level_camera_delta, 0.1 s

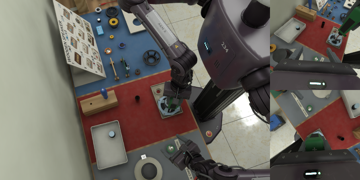R 153 935 314, -2 98 -22, -99 2 16, 42. L 131 951 130, -47 71 53, 75 0 67, 84. Base. Camera 1149, -2 93 37, 100 3 0

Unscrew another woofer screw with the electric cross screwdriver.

R519501506500482498487 L500501500 B500500500
